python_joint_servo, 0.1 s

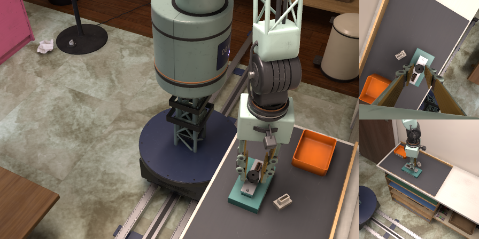R joints 52 41 121 0 17 19, 423 -513 97, 0 -1 -100, -95 -33 0, 41. Torso joints 160. Base. Camera 546 -1182 976, -31 62 -72, 90 44 -1
arm.servo_j([0.916, 0.713, 2.120, -0.008, 0.304, 0.331])
arm.gripper.move(0.041)
torso.move(0.160)
base.move(0.000, 0.000, 0.000)

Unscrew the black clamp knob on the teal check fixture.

arm.servo_j([0.915, 0.714, 2.119, -0.012, 0.306, 0.676])
